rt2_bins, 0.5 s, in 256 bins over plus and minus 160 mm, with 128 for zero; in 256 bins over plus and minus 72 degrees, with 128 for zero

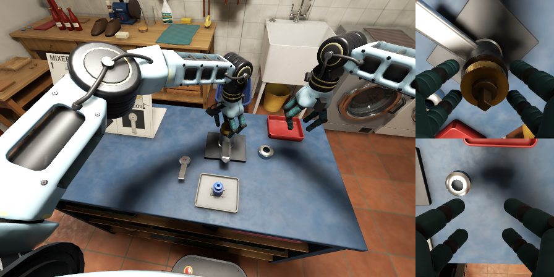R 550 -214 1042, 0 0 -100, 4 -100 0, 38, tips 19 -28 131, 19 27 131, -19 27 131, -19 -27 131. L 558 6 976, 0 0 -100, 73 69 0, 49, tips 19 33 131, 19 -33 131, -19 -33 131, -19 33 131. Base. Head 9 51. Camera 130 11 1432, 62 10 -78, 16 -99 0

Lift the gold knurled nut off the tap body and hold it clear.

0 128 128 128 128 128 128 167 128 128 128 128 128 128 128 128 128 128 128 128 128 128 128 128 128 29 142 128 128 128 128 128 128 128 128 128 128 128 128 128 128 128 128 128
